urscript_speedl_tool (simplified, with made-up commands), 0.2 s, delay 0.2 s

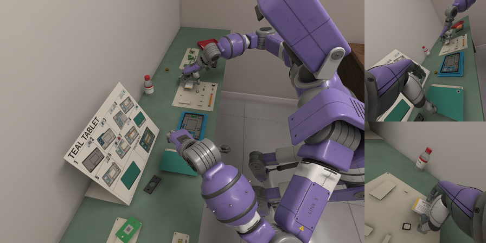R 26 688 946, -2 100 -1, -97 -1 24, 23, tips 17 20 107, 17 73 108, 6 44 67, -10 41 58. L -12 592 433, -11 97 22, 44 24 -86, 83, tips 15 3 124, 21 -96 125, 4 -96 125, -12 -96 122. Base. Camera 714, -2 72 69, 100 2 0

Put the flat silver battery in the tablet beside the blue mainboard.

right: speedl(in_tool([0.263, -0.062, -0.002, 0.03, 0.07, -0.02]), a=5)
right: rq_move(232)
right: set_thumb([0.000, 0.000, 0.000])
right: set_index([0.000, 0.000, 0.000])
right: set_middle([0.000, 0.005, -0.004])
right: set_ring([0.000, 0.005, -0.005])
left: speedl(in_tool([0.000, 0.000, 0.000, 0.00, 0.00, 0.00]), a=5)
left: rq_move(33)
left: set_thumb([0.000, 0.000, 0.000])
left: set_index([0.000, 0.000, 0.000])
left: set_middle([0.000, 0.000, 0.000])
left: set_ring([0.000, 0.000, 0.000])
set_base([0.000, 0.000, 0.00])
